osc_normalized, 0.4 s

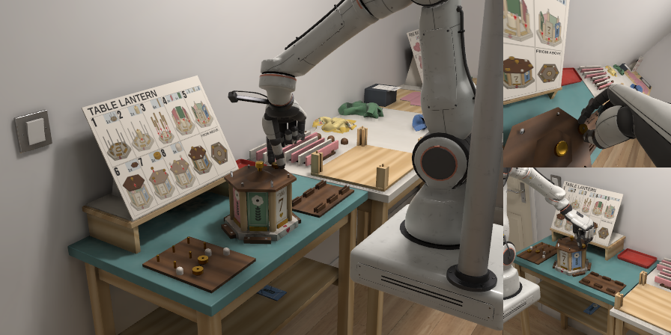R 545 -66 169, 0 0 -100, 50 -86 0, 0, tips 6 54 177, 36 81 178, 9 63 99, -14 58 89, -30 57 80. Base. Camera -338 1160 720, 58 -73 -35, -79 -61 -3

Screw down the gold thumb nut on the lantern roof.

[0.000, 0.000, 0.000, 0.000, 0.000, 0.000, 1.00, 0.046, -0.008, -0.011, -0.040, 0.017, -0.003, 0.000, 0.000, 0.000, 0.000, 0.000, 0.000, 0.000, 0.000, 0.000, 0.000, 0.000, 0.000]
